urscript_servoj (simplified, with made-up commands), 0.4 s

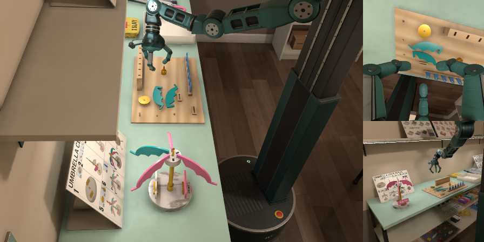R joints 42 55 42 40 -106 93, 513 -299 221, -12 6 -99, -55 -84 1, 58, tips 0 -37 143, 32 18 143, -32 19 143. Torso joints 810. Base. Camera 881 903 1183, -27 -64 -72, -94 32 7
servoj([0.7244, 0.9537, 0.7308, 0.6930, -1.8523, 1.6164])
rq_move(156)
set_thumb([0.000, -0.037, 0.143])
set_index([0.032, 0.018, 0.143])
set_middle([-0.032, 0.019, 0.143])
set_torso([0.810])
set_base([0.000, 0.000, 0.0000])

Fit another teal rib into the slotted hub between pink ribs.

servoj([0.7247, 0.9534, 0.7239, 0.6915, -1.8463, 1.6105])
rq_move(155)
set_index([0.032, 0.019, 0.143])
set_middle([-0.033, 0.019, 0.143])
set_torso([0.771])
set_base([0.000, 0.000, 0.0001])
